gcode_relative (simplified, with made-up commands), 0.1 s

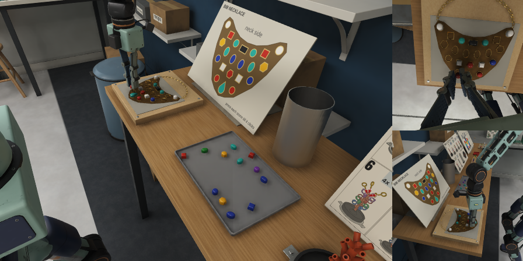R 426 381 64, 0 1 -100, 28 -96 -1, 12. Base. Camera 163 -380 489, 44 64 -63, 83 -56 2

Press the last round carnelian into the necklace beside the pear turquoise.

G91 G1 X-0.1 Y0.9 Z-2.9 A-0.4 B-0.5 C0.0 S0.0
